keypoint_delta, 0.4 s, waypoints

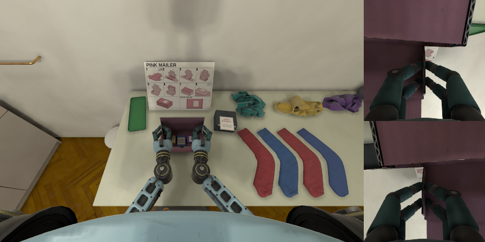R 99 556 344, 12 14 98, -99 -6 13, 0, tips 19 -8 128, 19 5 129, -19 6 129, -19 -7 128. L -97 556 344, -12 14 98, -99 5 -13, 0, tips 19 6 130, 19 -7 130, -19 -7 130, -19 5 130. Base. Head 0 54. Camera 1466, 0 81 58, 100 0 0

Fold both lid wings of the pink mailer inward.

R500534490502459502493457502t500517490i500473481m500471479r500529480 L499534490500459504500458503t500479488i500532476m500532477r500469477 B500500500
